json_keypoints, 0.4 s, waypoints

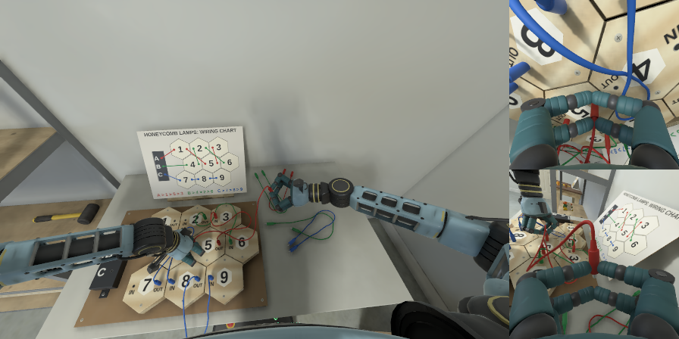R 455 -85 184, 30 90 -33, 94 -22 27, 5, tips 19 -10 108, 19 11 108, -19 5 107, -19 -5 107. L 338 187 55, 16 -18 -97, 71 71 -1, 0, tips 19 3 110, 19 -7 110, -19 -8 107, -19 9 106. Base. Head -5 48. Camera 130 -8 672, 67 -6 -74, -9 -100 0
{"right": {"points": [419.0, -192.3, 223.2, 443.3, -82.0, 180.8, 466.7, -87.4, 187.4], "thumb": [18.5, -10.1, 107.7], "index": [18.6, 11.0, 107.9], "middle": [-18.6, 5.3, 107.0], "ring": [-18.6, -5.1, 107.1]}, "left": {"points": [318.0, 208.6, 171.3, 344.8, 194.5, 54.8, 330.7, 180.4, 55.0], "thumb": [18.6, 3.2, 109.7], "index": [18.6, -7.4, 110.0], "middle": [-18.6, -7.9, 106.7], "ring": [-18.6, 8.7, 106.4]}, "base": [0.0, 0.0, 0.000], "head": [-0.087, 0.837]}

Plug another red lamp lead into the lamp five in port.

{"right": {"points": [419.7, -192.1, 223.2, 446.3, -82.4, 181.3, 465.0, -86.7, 186.6], "thumb": [18.5, -3.1, 102.6], "index": [18.6, -0.9, 99.0], "middle": [-18.6, -4.0, 99.3], "ring": [-18.6, 4.3, 99.4]}, "left": {"points": [318.5, 208.0, 165.2, 344.5, 194.3, 48.4, 330.4, 180.1, 48.6], "thumb": [18.6, -0.9, 106.7], "index": [18.6, -0.4, 106.1], "middle": [-18.6, -4.4, 106.2], "ring": [-18.6, 6.3, 106.2]}, "base": [-0.1, 0.0, 0.000]}
